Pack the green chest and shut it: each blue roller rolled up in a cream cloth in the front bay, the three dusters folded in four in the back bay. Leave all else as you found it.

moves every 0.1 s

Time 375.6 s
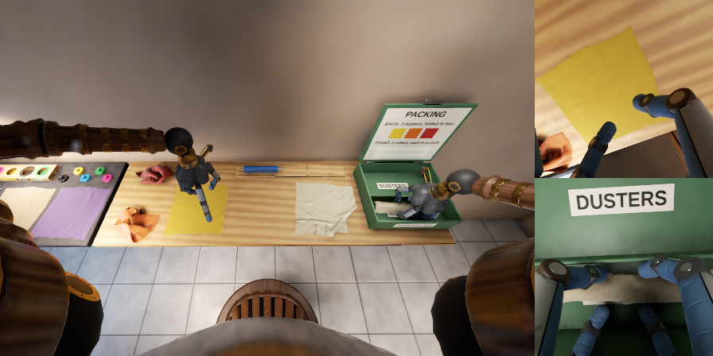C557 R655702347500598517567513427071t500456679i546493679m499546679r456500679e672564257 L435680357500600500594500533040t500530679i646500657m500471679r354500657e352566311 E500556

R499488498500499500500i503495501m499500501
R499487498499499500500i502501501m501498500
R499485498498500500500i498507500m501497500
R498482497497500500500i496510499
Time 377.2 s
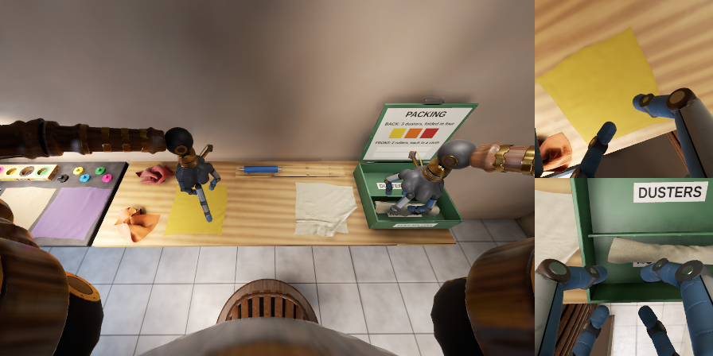C557 R629675341501600503570502428069t500456679i544500679m500545679r456500679e668541266 L435681357500600500594500533040t500530679i646500657m500471679r354500657e352566311 E500556

R477492497497499501500
R486495498
R495498499
hold
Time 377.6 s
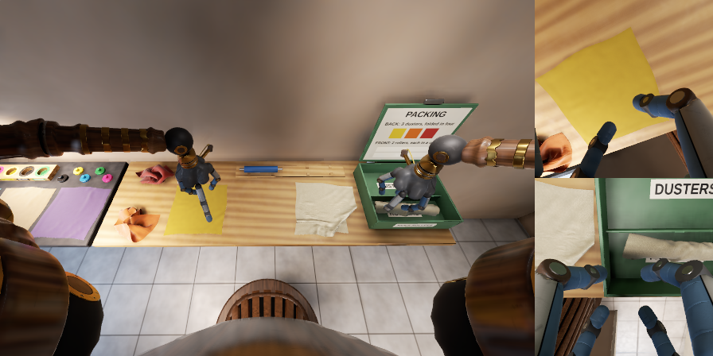C557 R623673341500600500570500429069t500456679i544500679m500545679r456500679e667540269 L435681357500600500594500533040t500530679i646500657m500471679r354500657e352566311 E500556

hold
R499499498 L504499499500496500500t500502500m500497500
R498499498 L509500498500493500500
R497499498 L513500498500492500500t500505500m500494500
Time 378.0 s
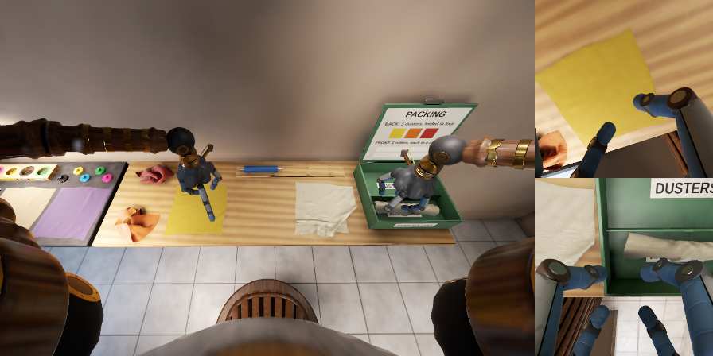C557 R622673341500600500570501429069t500456679i544500679m500545679r456500679e667540269 L437680357500600500592500538043t500532679i646500657m500469679r354500657e353567312 E500556

R497499498 L515500498500492500500t500502500m500498500
R497499497 L517501498500493500500t500506500m500494500
R497499497 L518501497500493500500t500502500m500498500
R496499497 L520501497500492500500t500506500m500493500
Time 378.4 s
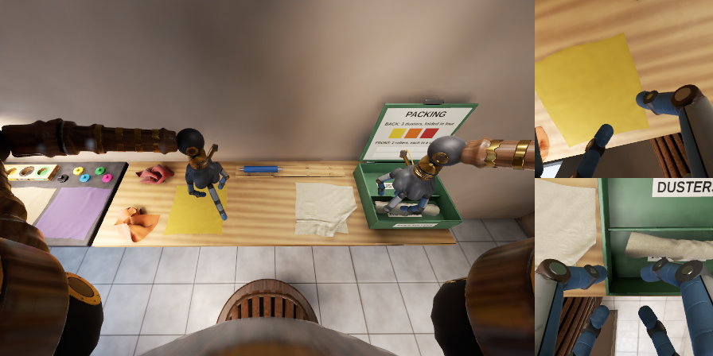C557 R621673340500600500570500429069t500456679i544500679m500545679r456500679e667540269 L445681356500600500587500549054t500537679i646500657m500464679r354500657e357570317 E500556

R496499496 L521501498500492500500t500502500m500498500
R496500496 L522501498500492500500t500507500m500493500
R496500497 L523501497500492500500t500502500m500498500
R495499497 L524502496500493500500t500506500m500493500
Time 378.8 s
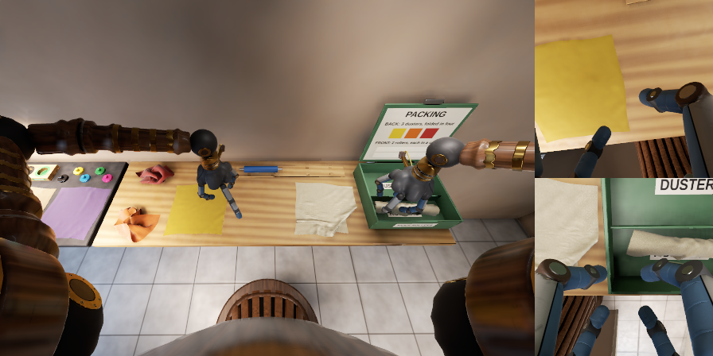C557 R620673339500600500570501429069t500456679i544500679m500545679r456500679e667540269 L455682356500600500580501560064t500542679i646500657m500459679r354500657e363574322 E500556

R495498496 L524502497500493500500t500501500m500498500
R495499496 L525502497500492499500t500507500m500493500
R495499496 L526502497501492499500t500502500m500498500
R495499495 L527502497501492500500t500507500m500493500
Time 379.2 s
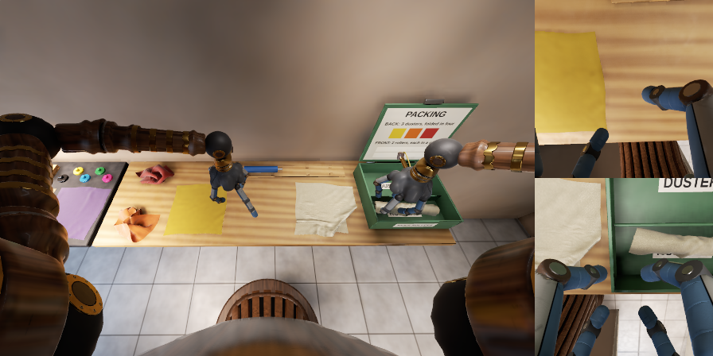C557 R618673338500600500570501429069t500456679i544500679m500545679r456500679e667540269 L466683355500600500573500569075t500547679i646500657m500453679r354500657e370579328 E500556

R495499495 L527503497500493500500t500501500m500498500
R495499496 L527503497500493500500t500506500m500493500
R494499496 L527503497500492500500t500501500m500498500e521515511
R494499496 L527503496500492500500t500507500m500493500
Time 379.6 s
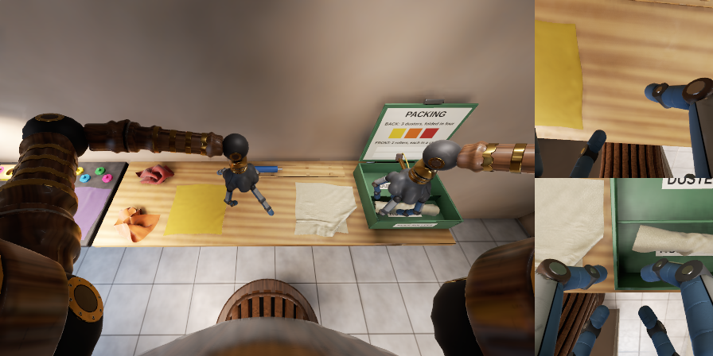C557 R616673336500600500570501429069t500456679i544500679m500545679r456500679e667540269 L478684354500600499564501577084t500552679i646500657m500448679r354500657e380585334 E500556

R495499496 L527503497501492500500t500502500m500498500
R495499496 L527503497501493499500t500507500m500493500
R495499495 L526503497500493499500t500501500m500498500
R495499495 L525503497500492500500t500506500m500493500
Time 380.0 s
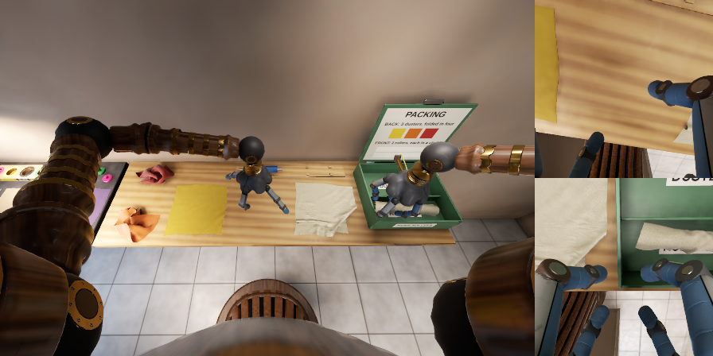C557 R614673335500600500570501429069t500456679i544500679m500545679r456500679e667540269 L490686353500600499554501584095t500557679i646500657m500443679r354500657e390590338 E500556

R495499496 L525504497500492500500t500501500m500498500
R495499496 L524504497501492499500t500507500m500493500
R495499496 L524504497501493499500t500502500m500498500
R495498496 L524504497500493500500t500507500m500493500
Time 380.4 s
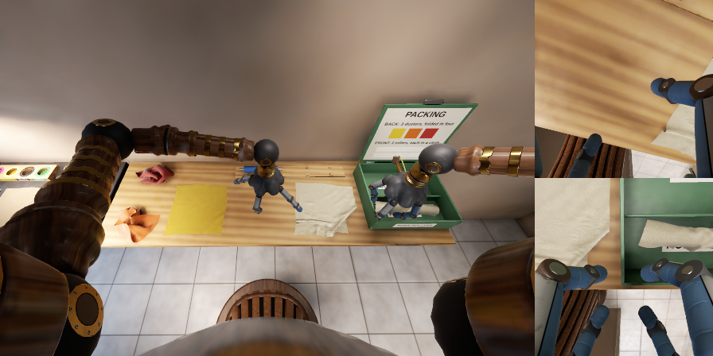C557 R612674333500600500570501429069t500456679i544500679m500545679r456500679e667540269 L502688352500600500544500590105t500562679i646500657m500438679r354500657e400594341 E500556

R495498496 L524504497500493500500t500502500m500498500
R496499495 L526506497500493500500t500507500m500493500
R495499495 L528507497501492499500t500502500m500498500
R495499495 L529508497501492499500t500507500m500493500
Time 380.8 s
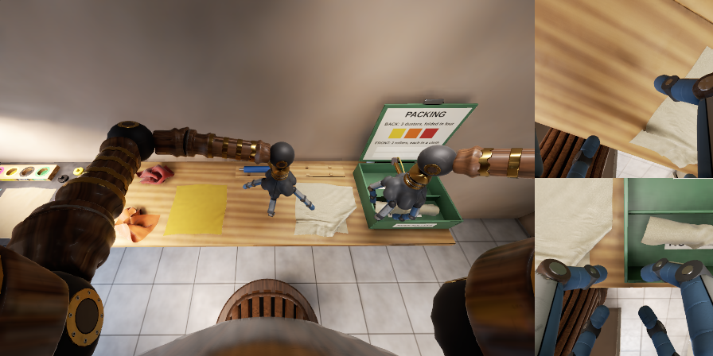C557 R611673332500600500570500429069t500456679i544500679m500545679r456500679e667540269 L513691351500600499533501594116t500568679i646500657m500433679r354500657e412598344 E500556

R494499495 L529509497500493500500t500502500m500498500
R494499494 L528510497500493500500t500507500m500493500
R495499495 L527510497501493499500t500502500m500497500
R496499495 L525511496501493499500t500507500m500492500
